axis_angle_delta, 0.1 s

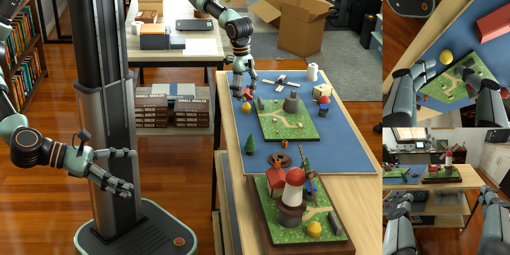R 461 -328 190, 65 70 -29, 74 -67 3, 126, tips 0 -75 146, 12 74 147, -12 74 147. L 281 325 80, 21 1 -98, -1 100 0, 40, tips 0 29 146, 12 -28 146, -12 -28 147. Base. Camera 1186 -832 862, -60 59 -53, 70 72 0

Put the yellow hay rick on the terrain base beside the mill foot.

right position: 0.0 0.0 0.0
left position: 0.0 -0.1 -0.3; rotation: -0.20 -0.06 -0.98 0.1; gripper: 4.0; thumb: 0.0 0.0 0.0; index: 0.0 -0.1 0.0; middle: 0.0 0.0 0.0
base: 0.0 0.0 0.0
